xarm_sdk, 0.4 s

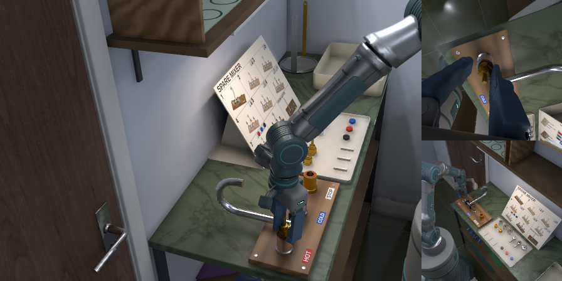R 292 417 90, 7 0 -100, 100 -6 7, 38. Base. Camera -363 1015 924, 70 -45 -55, -58 -81 -8
arm.set_servo_cartesian([291.6, 417.3, 89.9, 175.8, -0.1, 86.7])
arm.set_gripper_position(356)
base.move(0.0, 0.0, 0.0)

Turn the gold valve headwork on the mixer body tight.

arm.set_servo_cartesian([294.6, 423.9, 89.7, 176.0, 0.0, 106.5])
base.move(0.1, -0.1, 0.0)
